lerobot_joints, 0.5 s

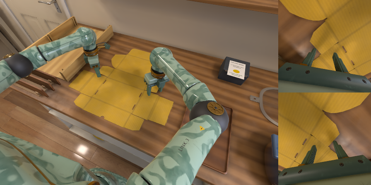R joints 88 31 -87 75 120 -104 33, 566 -194 25, -6 5 -100, 68 -73 -8, 56. L joints 83 17 -74 56 113 -114 19, 604 145 26, -7 -4 -100, -82 -57 8, 56. Torso joints 309. Base. Camera 144 -269 605, 55 20 -81, 32 -95 -3
{"right_j1.pos": 88.5, "right_j2.pos": 31.4, "right_j3.pos": -87.5, "right_j4.pos": 74.5, "right_j5.pos": 119.6, "right_j6.pos": -104.0, "right_j7.pos": 32.8, "right_grip.pos": 51, "left_j1.pos": 83.2, "left_j2.pos": 16.8, "left_j3.pos": -73.8, "left_j4.pos": 56.1, "left_j5.pos": 113.2, "left_j6.pos": -113.9, "left_j7.pos": 19.4, "left_grip.pos": 51, "t1.pos": 308.6, "forward.pos": 0.0, "left.pos": 0.0, "turn_left.pos": 0.0}

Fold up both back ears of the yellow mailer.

{"right_j1.pos": 86.6, "right_j2.pos": 32.9, "right_j3.pos": -83.6, "right_j4.pos": 74.5, "right_j5.pos": 120.5, "right_j6.pos": -109.4, "right_j7.pos": 9.4, "right_grip.pos": 50, "left_j1.pos": 82.2, "left_j2.pos": 17.8, "left_j3.pos": -70.4, "left_j4.pos": 56.0, "left_j5.pos": 113.0, "left_j6.pos": -118.4, "left_j7.pos": -4.2, "left_grip.pos": 50, "t1.pos": 308.7, "forward.pos": 0.0, "left.pos": 0.1, "turn_left.pos": 0.0}
